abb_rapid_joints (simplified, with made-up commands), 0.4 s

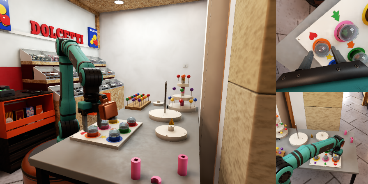R joints 15 1 113 0 67 -13, 617 -151 833, 0 0 -100, 4 100 0, 60. Camera 1222 -545 1101, -64 75 -15, 76 65 1
MoveAbsJ [15.2,0.7,112.6,0.2,66.7,-13.2], v10, fine, tool0;
g_MoveTo 59.9;

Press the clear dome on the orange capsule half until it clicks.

MoveAbsJ [15.3,0.1,111.3,0.2,68.6,-13.3], v40, fine, tool0;
